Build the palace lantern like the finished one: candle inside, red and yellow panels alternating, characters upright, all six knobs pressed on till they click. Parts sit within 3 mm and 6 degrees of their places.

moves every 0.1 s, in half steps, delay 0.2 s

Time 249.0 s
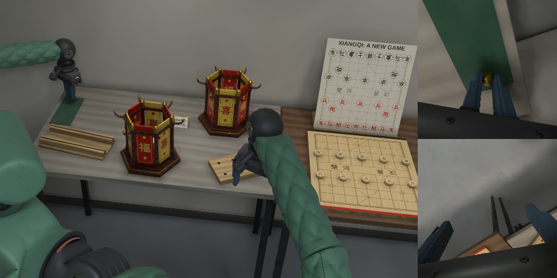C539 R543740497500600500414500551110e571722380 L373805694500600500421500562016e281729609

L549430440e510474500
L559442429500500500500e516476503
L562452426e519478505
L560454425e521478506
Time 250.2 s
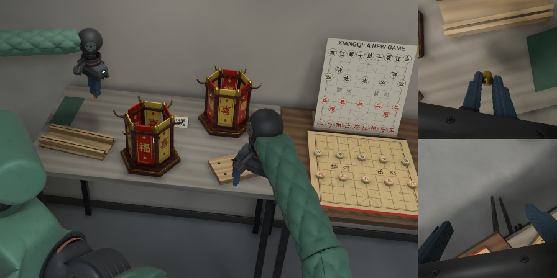C539 R543740497500600500414500551110e571722380 L410771650500600500421500562016e289711609

L560456423e553468509
L560456423e556466508
L560454425e560466506
L560458423e564466505
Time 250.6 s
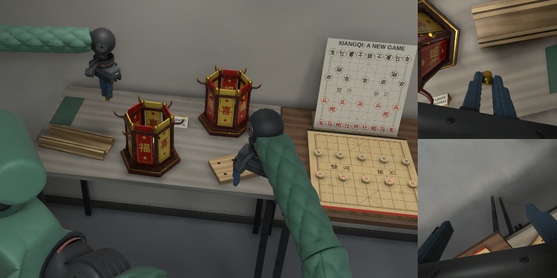C539 R544740497500600500414500551110e571722380 L424762634500600500421499562016e298703610

L562468422e568468506
L559482427e566476507
L537506454e547492508
L512524480
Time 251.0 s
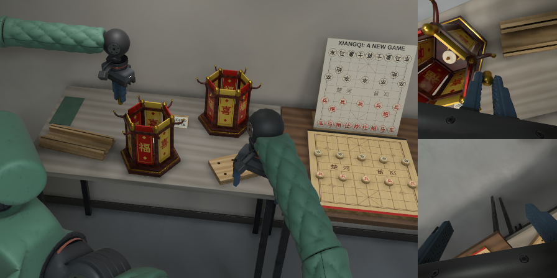C539 R544740497500600500414500551110e571722380 L439754617500600500421499562016e310695611

L499520496
L496508499
L498502498
hold
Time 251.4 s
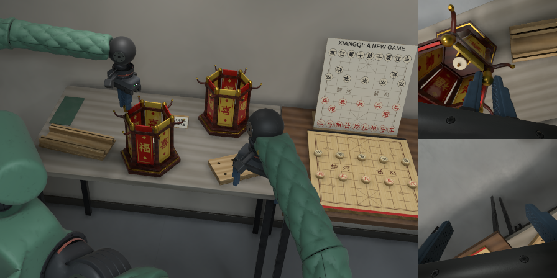C539 R543740497500600500414500551110e571722380 L442758612500600500421500562016e315694612

hold
hold
hold
hold
L496498501
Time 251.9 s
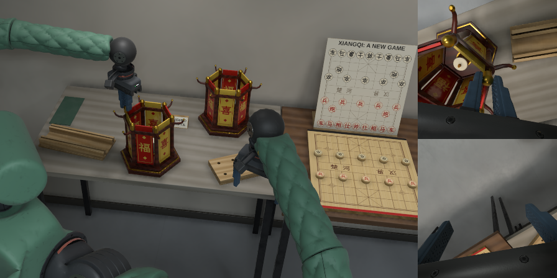C539 R544740497500600500414500551110e571722380 L442758612500600500421500562016e316695612

L494498501
hold
hold
hold
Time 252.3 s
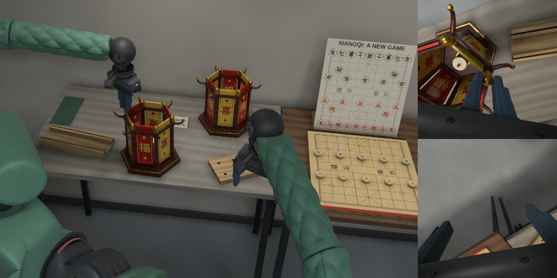C539 R544740497500600500414500551110e571722380 L442758612500600500421500562016e315695612

L496504499
L496508499
L496510499
L498510500
L498506500
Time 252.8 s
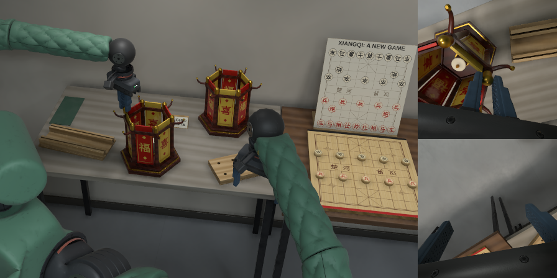C539 R544740497500600500414500551110e571722380 L442760612500600500421500562016e315695612

hold
hold
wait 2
L496498499500500500510
L496498499500500500508
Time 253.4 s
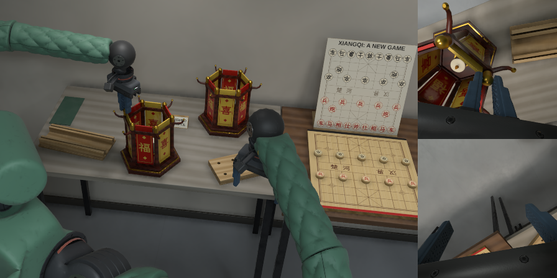C539 R544740497500600500414500551110e571722380 L442761612500600500421500562016e315696612

hold
hold
L496492499
L493482503
